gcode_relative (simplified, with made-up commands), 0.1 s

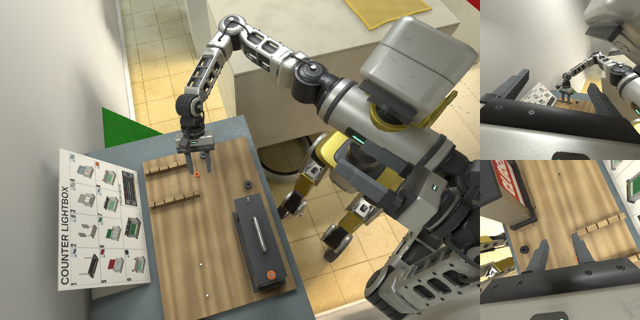R 389 -344 1010, 34 41 -84, 76 -65 0, 44. L 298 18 1430, 0 -100 -6, -84 3 -53, 110. Base. Camera 576 43 1845, -31 -34 -89, -69 72 -3

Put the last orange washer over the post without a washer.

T1 G91 G1 X-3.5 Y-15.5 Z-17.6
